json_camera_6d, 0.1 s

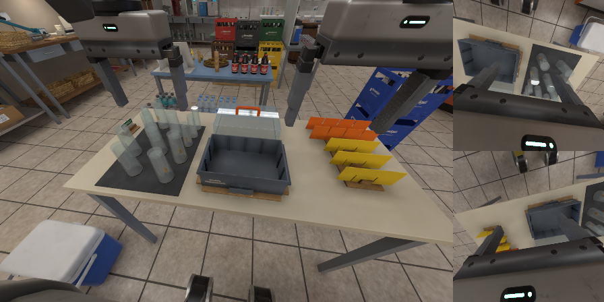R 153 -44 212, 0 71 71, -99 -10 10, 110. L -138 -92 276, 0 71 71, -99 -10 10, 110. Base. Head 8 45. Camera 468, 0 -71 -71
{"right": {"position": [0.153, -0.044, 0.212], "rotation": [-0.143, 0.700, -0.700, -0.990, -0.102, 0.101], "gripper": 0.110}, "left": {"position": [-0.138, -0.092, 0.276], "rotation": [-0.141, 0.700, -0.700, -0.990, -0.099, 0.101], "gripper": 0.110}, "base": [0.000, 0.000, 0.000], "head": [0.143, 0.785]}

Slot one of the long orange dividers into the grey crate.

{"right": {"position": [0.153, -0.044, 0.212], "rotation": [-0.143, 0.700, -0.700, -0.990, -0.102, 0.101], "gripper": 0.110}, "left": {"position": [-0.138, -0.092, 0.276], "rotation": [-0.141, 0.700, -0.700, -0.990, -0.099, 0.101], "gripper": 0.110}, "base": [0.000, 0.000, 0.000], "head": [0.143, 0.785]}
